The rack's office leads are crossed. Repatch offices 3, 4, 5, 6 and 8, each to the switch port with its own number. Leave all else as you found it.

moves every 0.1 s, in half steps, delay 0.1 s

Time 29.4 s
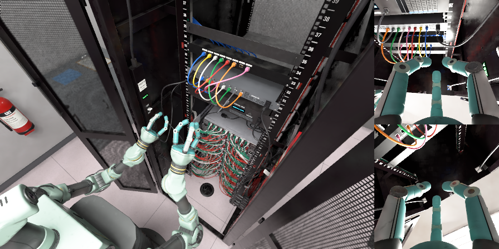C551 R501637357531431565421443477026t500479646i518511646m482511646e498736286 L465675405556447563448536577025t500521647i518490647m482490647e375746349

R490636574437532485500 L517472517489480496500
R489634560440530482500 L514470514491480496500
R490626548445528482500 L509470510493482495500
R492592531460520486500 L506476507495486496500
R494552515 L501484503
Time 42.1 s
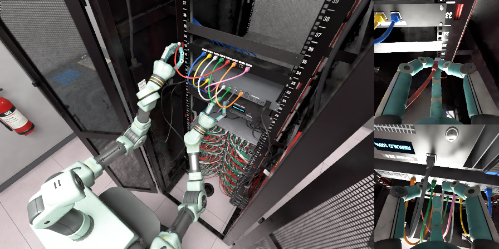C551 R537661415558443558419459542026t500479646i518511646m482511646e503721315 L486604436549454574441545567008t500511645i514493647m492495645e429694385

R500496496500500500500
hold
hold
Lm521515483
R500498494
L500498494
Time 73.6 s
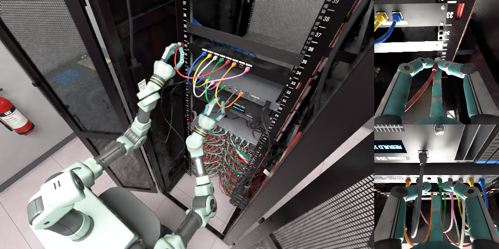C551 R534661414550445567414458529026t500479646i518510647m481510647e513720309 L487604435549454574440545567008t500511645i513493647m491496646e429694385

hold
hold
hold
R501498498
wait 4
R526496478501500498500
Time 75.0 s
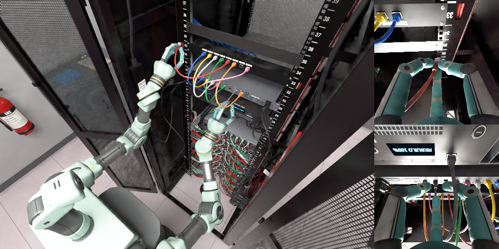C551 R547661406549444567413459529026t500479646i518510647m481510647e520720303 L487604435549454574440545567008t500511645i513493647m491496646e429694385

R547476469500500500500e535480477
R521456485497500503500e525470497
R507436494491500505500
R500430500487500512500
R493438512478500517500
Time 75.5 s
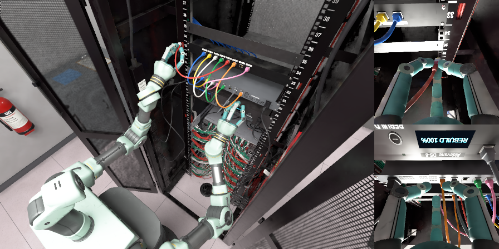C551 R555655402550446568414458529026t500479646i518510647m481510647e528717297 L487604435549454574440545567008t500511645i513493647m491496646e429694385

R487456523470500522500
R488474530465500523500
R496488531467500523500
R504494527467500523500
R508496523467500523500
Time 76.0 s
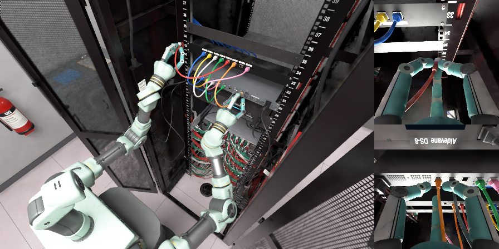C551 R555649407556467576421453538026t500479646i518510647m481510647e531706302 L487604435549454574440545567008t500511645i513493647m491496646e429694385

R510494519464500526500
R509492515463500528500m501500500
R504488510469498524500
R500486504476498516500
R497486501
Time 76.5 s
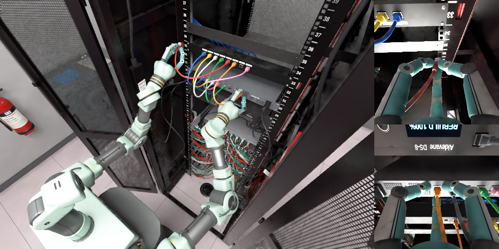C551 R557649410559494580429450549025t500479646i518510647m482510647e531695307 L487604435549454574440545567008t500511645i513493647m491496646e429694385

R498490499493500506500
hold
Ri500501500
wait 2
R494494498
Rt500504500i496498500m504498500
R492494499t500505500i495497500
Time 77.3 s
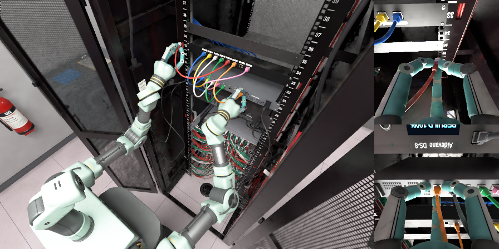C551 R557648411559500581430450551025t500479646i518510647m482510647e531691308 L487604435549454574440545567008t500511645i513493647m491496646e429694385

Rt500505500m505497500
Rt500505500i495497500m505497500 Lt499483491i469516474m520512485
Rt500505500i495497500m505497500
Rt500499500i499499500m505497500
Rm505497500
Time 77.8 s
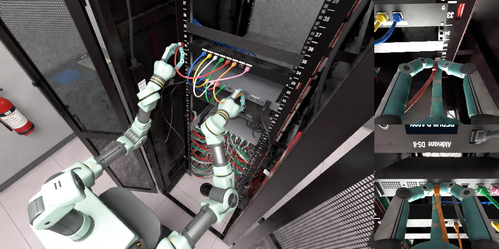C551 R557648411559500581430450551013t500485647i513508648m489507647e531691308 L487604435549454574440545567008t500511645i512493647m491496645e429694385

Rt500508496i490494494m508495495
Rt500519491i478487486m519489487
Rt500523488i472484480m525486480
Ri474484481m524486481
R492496493
R487494488t500520489
R484492485t500521488i473483479m524485480
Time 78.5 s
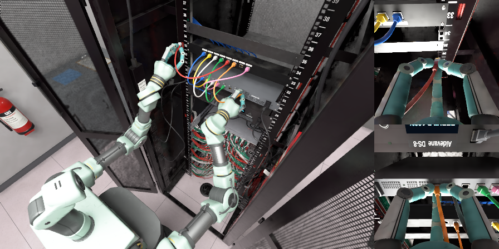C551 R557648411559499581430450551008t500487646i511508647m492505646e531691309 L487604435549454574440545567008t500512646i512493647m491497645e429694385

R480490481t500524486i470481476m527484477
R476490475t500526483i468479472m530482473e504500495
R473490470501500498500t500527482i467478470m531482471 Lt499482490i470517475m520511486
R469494464507500494500
R471500460513500488500i468478471m531483472
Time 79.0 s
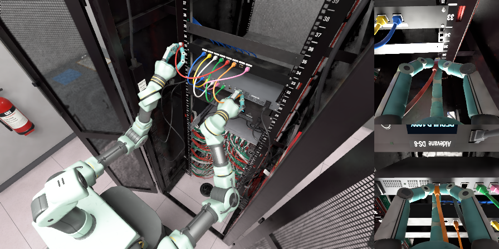C551 R556648409559500580430450551007t500487646i510508647m492505646e531692308 L488604436549455574440545567008t500512646i512493647m491497645e429694385

R481506473513500490500t500525485i470479474m528484476
Rt500519489i476482481m522488483
hold
hold
R497496497
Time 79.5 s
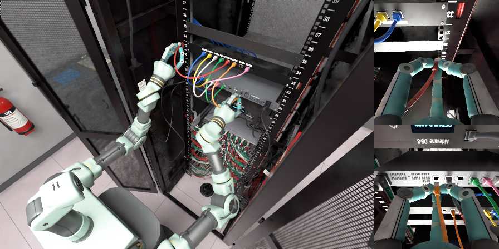C551 R552648404559492580428451548008t500487646i511508647m492505646e532697305 L487604435549455574440545567008t500512646i513493647m491496645e429694385

hold
hold
hold
hold
R496498499
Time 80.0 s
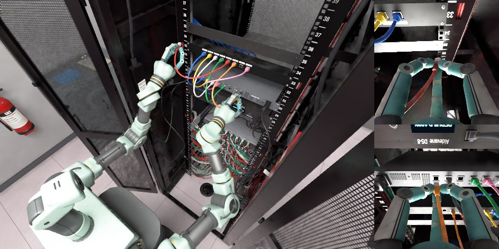C551 R552648404559491580428451548008t500487646i511508647m492505646e532697305 L487604435549454574440545567008t500511646i513493647m491496645e429694385

hold
R494496498
Lt499482489
hold
Ri476481481m523489484
hold
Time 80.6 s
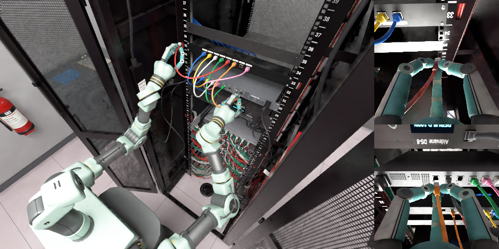C551 R552648404559491580428451548008t500487646i511508647m492505646e532697305 L487604435549454574440545567008t500511645i513493647m491496645e429694385

R495498502505496498500i478482482m521490485
R487500510512490492500t500518490i479482483m520490486
R480504518518484488500t500517491i479483484m519491487
R472506526525478482500i480483485m518491488
R468508530528476479500t500516491
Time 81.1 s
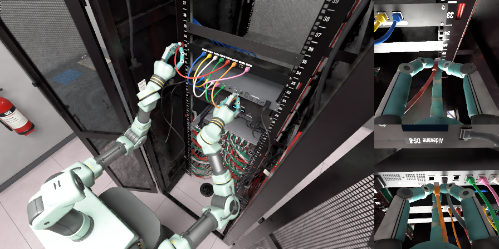C551 R550648407554484583423451541008t500487646i511508647m492505646e532699304 L487604435549454574440545567008t500511645i513493647m491496645e429694385

R468508532530474478500
R466508531530474480500m517492489
R467508530527474481500
R474506522519480484500i481484486
R482504512
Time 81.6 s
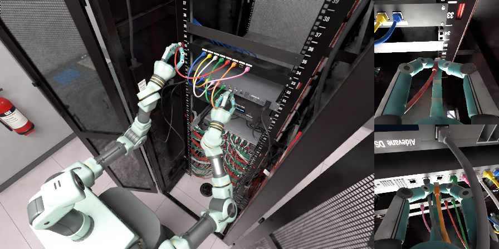C551 R544649413537462585412456518008t500487646i511507647m492505646e531705302 L487604435549455574440545567008t500511645i513493647m491496645e429694385

hold
hold
Rm516493490 Lt499482489
Rt500516492i480487487m517490488 Lt499482489
Lt499482489
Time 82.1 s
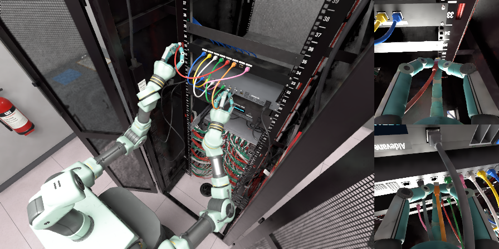C551 R542650415532458585410458513008t500487646i511508647m492505646e529708302 L487604435549454574440545567007t500511645i513493647m491496645e429694385

R498494499502500501500 Lt499482489
R502494505504500501500 Lt499482489
R504494510 Lt499482489
R506496511 Lt499482489
R503496508 Lt499482489
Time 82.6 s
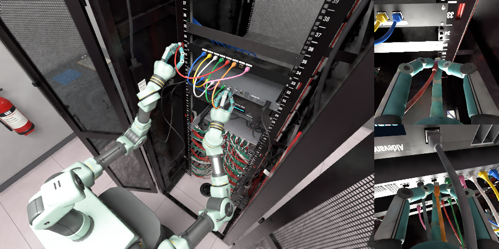C551 R543650416532457584410457513008t500487646i511508647m491505646e528708303 L487604435549454574440545567007t500511645i513493647m491496645e429694385

R503498503 Lt499482489
R503500499 Lt499482489
R502502494 Lt499482489
R503504493 Lt499482489
R505506493 Lt499482489
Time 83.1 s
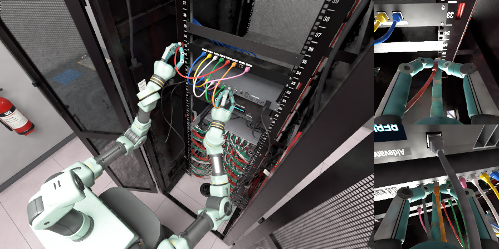C551 R544650417532457584410457513008t500487646i511508647m491505646e527708304 L487604435549454574440545567007t500511645i513493647m491496645e429694385

R504500495497502503500 Lt499482489
R501496498486510507500 Lt499482489
R500492500478516513500t500516491i480486486m519489487 Lt499482489
R497490503475518514500t500518490i477484483m521488484 Lt499482489
R497490503476516512500t500515492i481486487m518490488 Lt499482489
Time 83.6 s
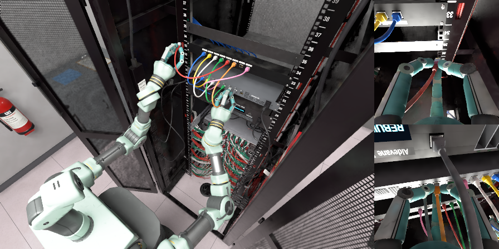C551 R545650417538464585413455520008t500487646i510509647m491505646e529706304 L487604435549454574440545567007t500511645i513493647m491496645e429694385

R496488505478514513500t500517491i479485485m520488486 Lt499482490m520511487
R496488505478514511500t500519489i476483482m522487483e495458524 Lt499482490
R497488507480514513500t500521488i474482480m525486481 Lt499482489
R497488507480514513500 Lt499482489
R497488507480514513500 Lt499482489
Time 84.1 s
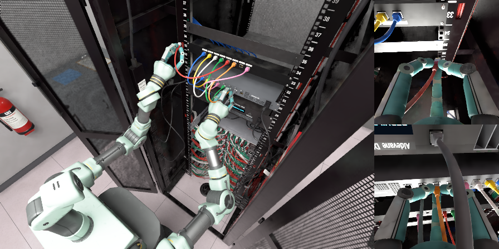C551 R544649417549479585419452535008t500488646i510509647m491505646e528698308 L487604435549454574440545567008t500511645i513493647m491496646e429694385

R497488507483512510500 Lt499482489
Lt499482489
Lt499482489
Lt499482489
Lt499482489
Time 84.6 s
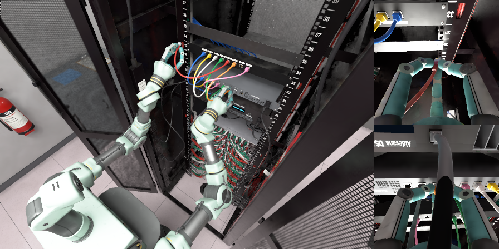C551 R544648418554489583424452543008t500488646i510509647m491505646e526694312 L487604435549454574440545567008t500511645i513493647m491496646e429694385

Lt499482489
Lt499482489
R502496505t500525484i470478473m530483474 Lt499482489m521511486
R507498509499502502500t500526482i468478471m531483472 Lt498482489
R513500516499502504500 Lt498482489
R518504520 Lt498482489
R521506523496502505500 Lt498482489
R526508528496504505500 Lt498482489
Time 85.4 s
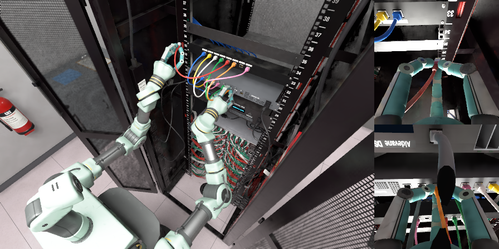C551 R545648419554490583424451544007t500489645i509510646m492505645e525693313 L487603434549454574440545567007t500511645i513493647m491496646e429694385

R525508529496506505500 Lt498482490
R521504528493510508500 Lt498482490
R516502524493512508500 Lt498482490i470517476
R507498514 Lt498482489
R500496504 Lt498482489
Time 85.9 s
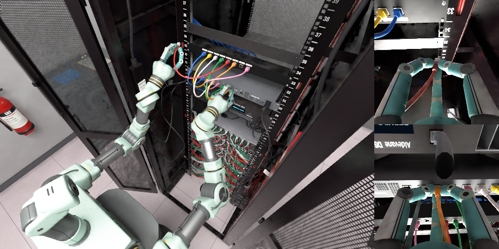C551 R545648420557493582427451547007t500489645i508510646m491505645e523691315 L486603434549454574440545567008t500511645i513493647m491496646e429694385

R491492496 Lt498482489
R489490491 Lt498482490
Lt498482490
Lt498482490
R490490494499502502500 Lt498482489
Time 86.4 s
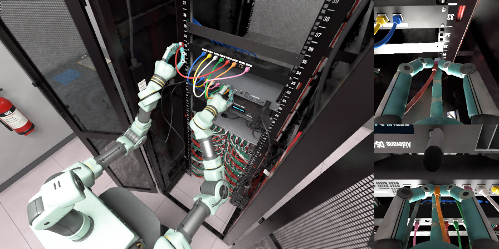C551 R545648420558495581428451549007t500488645i508509646m491504645e523691316 L488604436549455574440545567008t500511645i513493647m491496646e429694385

Lt498482489
Lt498482489
Lt498482489
R493494497 Lt498482489
R499496502502500501500 Lt498482490
R503498503t500514493i483488489m517490489 Lt498482490
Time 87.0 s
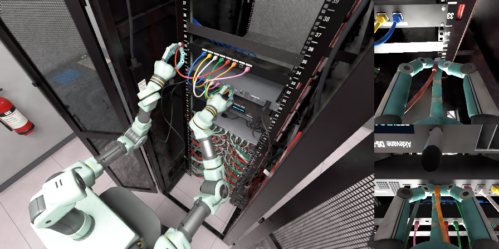C551 R545648420559495581428451549007t500488645i509509646m491504645e523691316 L487604436549455574440545567008t500511645i513493647m491496646e429694385

Rt500501500i499500500m501500500 Lt498482489
Rt500499500i501501500m499501500 Lt498482489
Rt500498500i502501500m498501500 Lt498482489
Rt500497499i503501499m498501499 Lt498482489
Lt498482489
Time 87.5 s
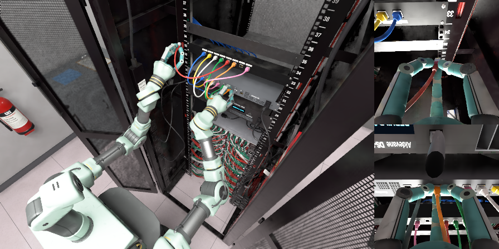C551 R545648420558494581428451548011t500486646i510510646m489506646e523692315 L487603435549454574440545567008t500511645i513493647m491496646e429694385

Rt500497500 Lt498482489
Ri502501501 Lt498482489
R495498496503502497500t500493501i507502501m495503500 Lt498482489
R487500484512502492500t500491502i509501502m495503501 Lt498482489
R479500472521502485500t500491502i509501502 Lt498482489
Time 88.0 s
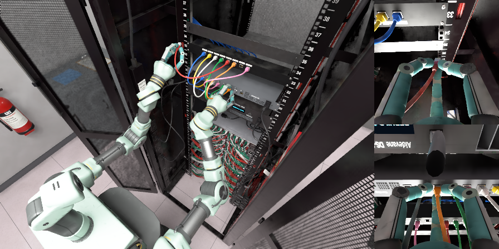C551 R545648420558494581428450548016t500483645i512511645m487507645e523692315 L487604435549454574440545567008t500511645i513493647m491496646e429694385

R472498463529502481500t500498501i503499501m497502501e508552475 Lt498482489
R470496458532500479500t500502500i500499500 Lt498482489
R479502461530500480500 Lt498482489
R491508468527500481500t500502500 Lt498482489
R500516474525500482500i499500500 Lt498482489
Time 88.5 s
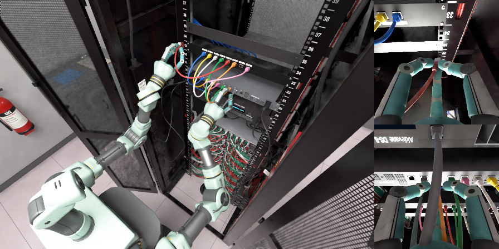C551 R542648413557471577422452539027t500478647i519511647m482510646e525701311 L487604435549454574440545567008t500511645i513493647m491496646e429694385

R502526479525500482500 Lt498482489
R498542484525500482500 Lt498482489
R493554486525500482500 Lt498482489
R487560488522500483500 Lt498482489
R485552490519500486500 Lt498482489
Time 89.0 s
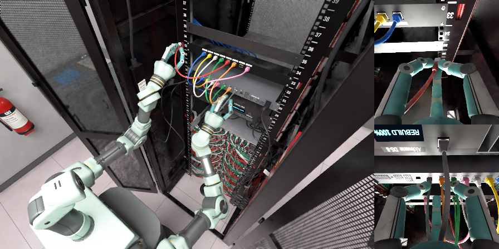C551 R542655410552453571416456532026t500479647i518511647m482510646e524711306 L487604435549455574440545567008t500511645i513493647m491496646e429694385

R490532494 Lt498482489
R493514495 Lt498482489
Lt498482489
R497498497501500498500 Lt498482489
Lt498482489
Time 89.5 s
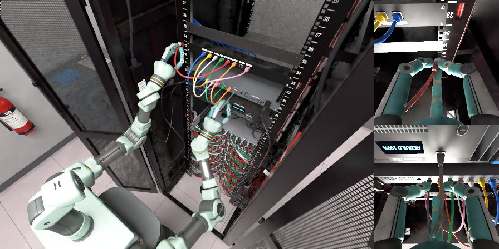C551 R540661409550446568414458529026t500479647i518511647m482510646e521718304 L487604435549454574440545567008t500511645i513493647m491496646e429694385

Lt498482489m521512485
Lt498482489
R480496513500494500500 Lt498482489
R449496542503486499500e480480533 Lt498482489
R421496567505478498500 Lt498482489
R410496578506474496500 Lt498482489
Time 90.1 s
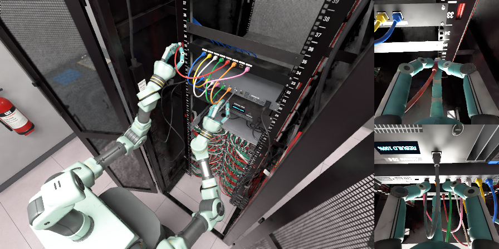C551 R538661411548445569413458527026t500479647i518511647m482510646e520717305 L487604435549454574440545567007t500511645i513493647m491496646e429694385

R424486566503478497500 Lt498482489
R451468543498484499500 Lt498482489
R477446519492492503500 Lt498482489
R494432504486498507500 Lt498482489
R508432497480502511500 Lt498482489
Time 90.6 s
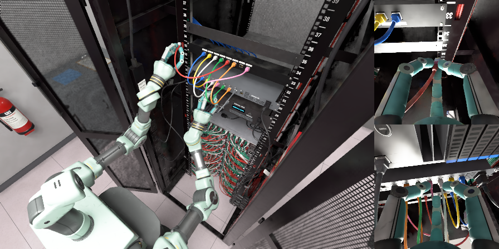C551 R525658424538444573410459515026t500479647i518511647m482510646e515711314 L487604436549455574440545567007t500511645i513493647m491496646e429694385

R520446493470508516500e520448510 Lt498482489
R527464498465512518500e516444513 Lt498482489
R528478505464514520500e505446519 Lt498482489
R528488516466516521500m494501503e490444530 Lt498482489i471516477
R528494522465520523500m491500505 Lt498482489
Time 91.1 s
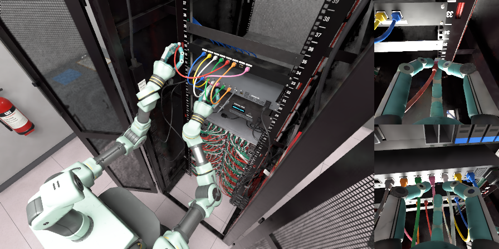C551 R527649424546461580415454527023t500479647i518511647m488510643e517703316 L486603435549454574440545567007t500511645i513493647m491496646e429694385

R531498525464520524500m489501505 Lt498482489
R534498529458516529500m488500506 Lt498482489
R534498527461510527500m487501506 Lt498482489
R535494525467506523500m487502507 Lt498482489
R525492519478502517500m491502504 Lt498482489
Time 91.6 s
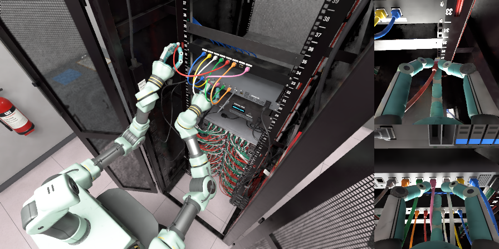C551 R529648426558488580426451546024t500479647i516509646m482510646e512694322 L485603434549454574441545567007t500511645i513493647m491496646e429694385

Lt498482489
Rm499500500 Lt498482489
Ri500502500m502500499 Lt498482489
Rm504499498 Lt498482489
Ri499503500m505499498 Lt498482489
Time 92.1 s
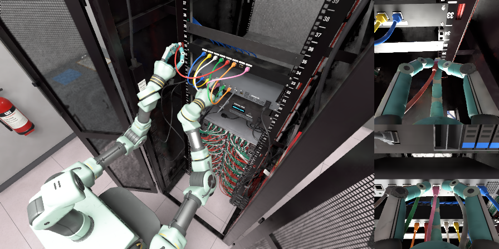C551 R533648428559500581430450551031t500479647i519509647m475512650e511688324 L487604435549454574440545567007t500511645i513493647m491496646e429694385

Rm504499498 Lt498482489
Rt500501500i499504500m504499498 Lt498482489
R501494498 Lt498482489
R499492497i499504500m503500498 Lt498482489
Ri499504500m502500499 Lt498482489
Rt500506500i495500500m504498500 Lt498482489
Ri495499500 Lt498482489
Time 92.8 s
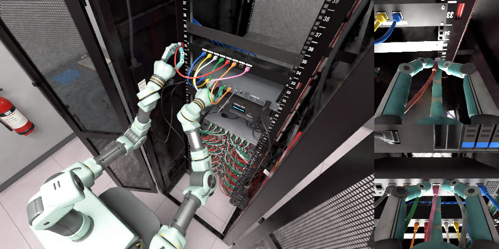C551 R533648428559500581430450551026t500479647i519509646m483511646e511688324 L487604435549454574440545567007t500511645i513493647m491496646e429694385

Rt500506500 Lt498482489
Rt500501499i494499499m504497500 Lt498482489m522511485
Ri494499500 Lt498482489
Ri495499500m504497500 Lt498482489
Ri495499500m504497500 Lt498482489
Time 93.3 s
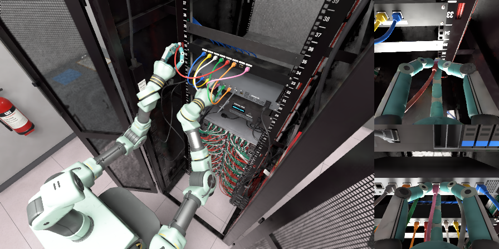C551 R532648428559500581430450551016t500482647i514507647m488507646e511688324 L487604435549454574440545567007t500511645i513493647m491496646e429694385

Ri494498499m504498500 Lt498482489
Rm504498500 Lt498482489
Rt500507497i492497496m507496496 Lt498482489
Rt500518491i479489486m519489486 Lt498482489
Rt500528484i468483474m530483474 Lt498482489
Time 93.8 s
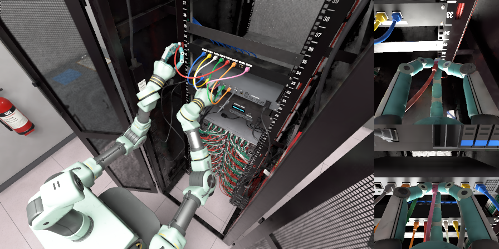C551 R532647428559500581430450551011t500482647i511505647m492505647e511688324 L487604435549454574440545567007t500511645i513493647m491496646e429694385

R501496496t500529482i466482471m532482471 Lt498482489
R497494492m530482472 Lt498482489m522512485
R492494488 Lt498482489
R487492484t500526485i470483475m527483476 Lt498482489
R484490481t500521488i474486480m522485481 Lt498482489
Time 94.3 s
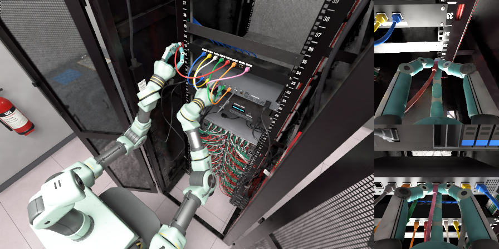C551 R532647428559500581430450551007t500484646i509505646m494505645e511688324 L487604436549455574440545567007t500511645i513493647m491496646e429694385

R480490475t500524486i472484477m525484478 Lt498482489
R476492469505500498500t500527484i469482473m528482474 Lt498482489
R473498461512500492500t500528482i468481471m529481472 Lt498482489
R475502460515500489500 Lt498482489
R485504472t500527483i469481472 Lt498482489
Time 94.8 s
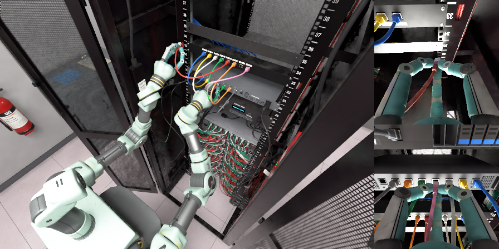C551 R529647424559496581429450549006t500484646i508506646m494505645e511692324 L487604435549454574440545567007t500511645i513493647m491496646e429694385

Rt500525485i471482475m527483476 Lt498482489
Rt500520489i477486482m521486483 Lt498482489
Lt498482489
Lt498482489
Lt498482489
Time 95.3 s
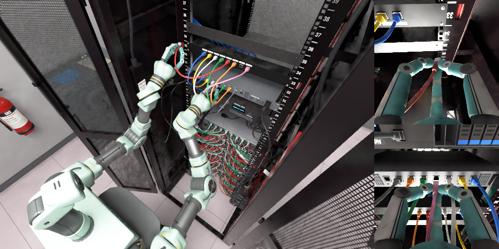C551 R528648422559491581427450548006t500484646i508506646m494505645e512696322 L487604436549455574440545567007t500511645i513493647m491496646e429694385

R499508493509502495500t500522487i474484479m524485479 Lt498482489
R500528489520502487500t500518491i480487485m519488486 Lt498482489
R500546485530502478500t500517491i481488486m518488486 Lt498482489
R503554482537500472500t500517492m518489487e522570457 Lt498482489
R510550474535500473500t500516492i481488487m517489487e525562454 Lt498482489
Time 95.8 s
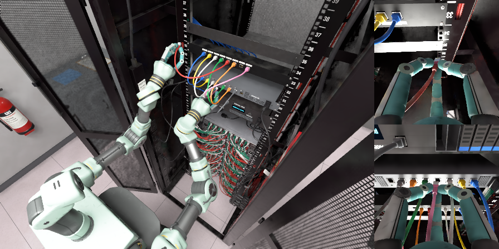C551 R528652421559479578424451543007t500484646i508506646m493505646e513701320 L487604435549454574440545567007t500511645i513493647m491496646e429694385

R522540466529498477500t500517491i481488486m518488486e532548453 Lt498482489
R541526458521498485500e539536451 Lt498482489
R557516450516498487500e548526446 Lt498482489
R567506445515500491500t500516492i483488488m517489488e550518447 Lt498482489
R572494445515500491500 Lt498482489
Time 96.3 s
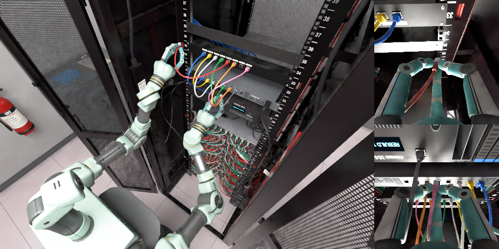C551 R535658414554459573418455535007t500484646i508506646m493505646e520711310 L487604435549454574440545567007t500511645i513493647m491496646e429694385

R570482449514500493500t500517492i482488487m519489487 Lt498482489
R568470454510502496500t500519490i480486485m521487484 Lt498482489m522512484
R560462464505504498500t500521488i477485482m523486481 Lt498482489
R552458473503508499500t500522488i476484481m524485480 Lt498482489
R536464486502514501500 Lt498482490
